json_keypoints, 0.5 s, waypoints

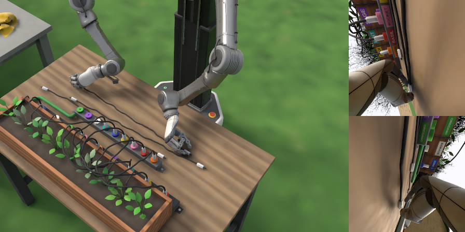R 568 -242 25, -1 -89 -45, 100 1 -4, 9, tips 16 33 134, 16 68 135, 7 47 80, -11 43 71. L 558 429 19, -5 90 -44, -100 -4 4, 9, tips 16 -33 134, 16 -68 136, 7 -47 80, -11 -44 72. Base. Camera 1334 932 1340, -52 -38 -77, -61 79 2
{"right": {"points": [569.1, -134.6, 78.8, 554.0, -242.1, 25.7, 582.6, -241.8, 24.7], "thumb": [15.6, 32.7, 134.1], "index": [16.4, 68.3, 135.2], "middle": [7.0, 46.8, 79.8], "ring": [-10.8, 43.4, 71.5]}, "left": {"points": [564.4, 321.9, 71.9, 543.9, 428.8, 19.3, 572.9, 429.9, 18.2], "thumb": [15.6, -32.5, 134.5], "index": [16.5, -68.4, 136.0], "middle": [6.9, -47.1, 80.5], "ring": [-10.9, -43.5, 71.6]}, "base": [0.0, 0.0, 0.000]}

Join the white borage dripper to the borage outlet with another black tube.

{"right": {"points": [570.5, -134.2, 63.7, 554.7, -241.8, 11.0, 583.6, -241.7, 10.1], "thumb": [15.3, 32.7, 134.1], "index": [15.9, 69.1, 134.9], "middle": [6.9, 46.9, 79.3], "ring": [-10.8, 43.4, 71.6]}, "left": {"points": [565.7, 322.1, 62.7, 545.1, 428.9, 10.1, 573.7, 430.1, 8.9], "thumb": [15.9, -32.5, 134.7], "index": [16.7, -67.7, 135.3], "middle": [6.6, -47.1, 79.8], "ring": [-10.9, -43.3, 71.1]}, "base": [0.0, 0.2, 0.000]}
